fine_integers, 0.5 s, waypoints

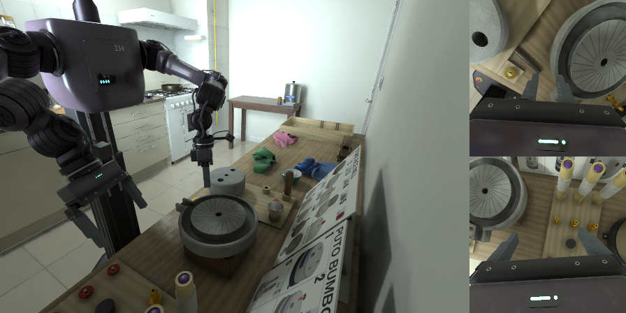R 503 -286 218, 48 13 -87, 25 -97 0, 110. L 501 14 157, 13 -13 -98, 60 -78 18, 32. Base. Camera 887 -483 537, -45 79 -42, 87 49 1
50286,-28557,21796,-29465,-3806,-7844,11000,50137,1376,15661,28163,9578,1303,3200,0,0,0

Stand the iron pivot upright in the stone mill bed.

50321,-28578,21816,-29471,-3807,-7847,11000,47486,2367,10948,24297,16987,-1540,3200,3,11,-1
